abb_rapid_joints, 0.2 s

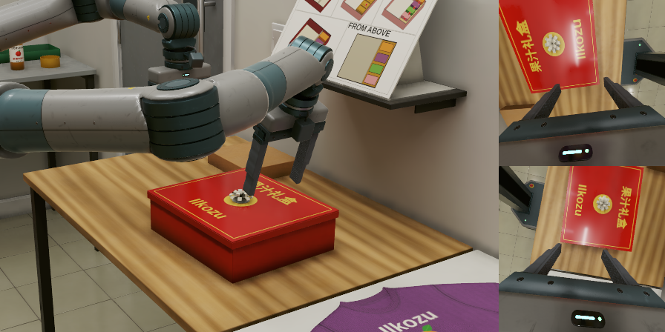R joints 111 65 -105 95 -64 85 -65, 579 -403 206, -1 33 -94, 100 5 1, 101. L joints 107 3 -95 90 -74 86 -1, 544 -108 209, 1 0 -100, -100 -5 -1, 108. Torso joints 706. Base. Camera -214 -1501 714, 53 78 -33, 83 -55 2
T_ROB_R: MoveAbsJ [110.7,65.5,-104.6,94.6,-64.1,85.1,-65.1], vmax, fine, tool0;
T_ROB_R: g_MoveTo 101.0;
T_ROB_L: MoveAbsJ [106.7,2.8,-94.7,90.2,-74.1,86.1,-0.7], vmax, fine, tool0;
T_ROB_L: g_MoveTo 108.2;
Set_torso [706.4];
Set_base [0.0,0.0,0.0];

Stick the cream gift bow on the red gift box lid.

T_ROB_R: MoveAbsJ [112.9,68.1,-104.4,97.8,-65.5,87.9,-63.5], vmax, fine, tool0;
T_ROB_R: g_MoveTo 109.0;
T_ROB_L: MoveAbsJ [107.9,9.0,-94.0,100.5,-73.2,86.0,3.4], vmax, fine, tool0;
T_ROB_L: g_MoveTo 113.2;
